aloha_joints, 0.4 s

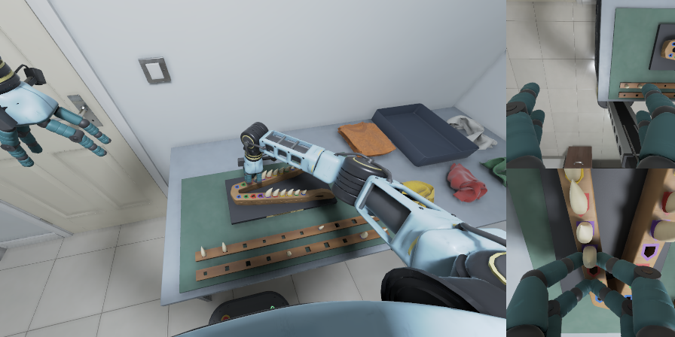R joints 57 17 -69 61 -120 81 41, 543 -97 100, 0 5 -100, -100 0 0, 8, tips 19 -13 129, 19 11 129, -19 5 129, -19 -5 129. L joints 107 60 -86 97 -79 107 -51, 465 303 430, 0 0 -100, 0 -100 0, 112, tips 19 66 131, 19 -66 131, -19 -66 131, -19 66 131. Torso joints 779. Base. Head -12 52. Camera 121 -13 712, 60 -13 -79, -21 -98 0
[1.860, 1.046, -1.499, 1.686, -1.383, 1.874, -0.896, 1.00, 0.019, 0.066, 0.131, 0.019, -0.066, 0.131, -0.019, -0.066, 0.131, -0.019, 0.066, 0.131, 0.997, 0.291, -1.210, 1.073, -2.090, 1.417, 0.712, 0.07, 0.019, -0.013, 0.129, 0.019, 0.011, 0.129, -0.019, 0.005, 0.129, -0.019, -0.005, 0.129, 0.779, 0.000, 0.000, 0.000, -0.210, 0.907]

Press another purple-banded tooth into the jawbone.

[1.865, 1.049, -1.496, 1.692, -1.380, 1.878, -0.893, 1.00, 0.019, 0.066, 0.131, 0.019, -0.066, 0.131, -0.019, -0.066, 0.131, -0.019, 0.066, 0.131, 0.996, 0.315, -1.202, 1.117, -2.077, 1.433, 0.727, 0.00, 0.019, 0.009, 0.120, 0.019, -0.019, 0.112, -0.019, -0.023, 0.109, -0.019, 0.024, 0.110, 0.778, 0.000, 0.000, 0.000, -0.210, 0.907]
